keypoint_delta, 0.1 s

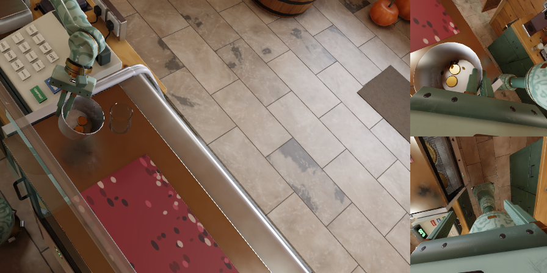R -462 900 389, 0 100 0, -77 0 -64, 110. L -159 1032 621, -25 78 -58, -97 -21 13, 8. Camera 1184, 20 85 49, 97 -23 0

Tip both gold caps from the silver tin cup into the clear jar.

R500500500 L509492497513495488498495496
